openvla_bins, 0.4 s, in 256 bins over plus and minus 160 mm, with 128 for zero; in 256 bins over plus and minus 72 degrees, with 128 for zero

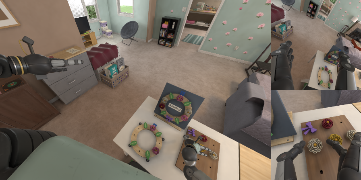R 434 383 721, 58 9 81, 68 49 -54, 59, tips 0 -39 145, 23 102 130, 0 37 147, -23 102 129. L -304 -123 448, 49 -27 83, 86 4 -50, 126, tips 0 76 145, 23 -74 147, 0 -74 147, -23 -74 147. Base. Camera 862, 0 -68 -73

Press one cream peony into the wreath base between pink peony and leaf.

128 139 141 129 128 128 118 128 128 128 128 128 128 128 128 128 128 128 128 128 128 128 128 128 128 255 128 128 128 128 128 128 128 128 128 128 128 128 128 128 128
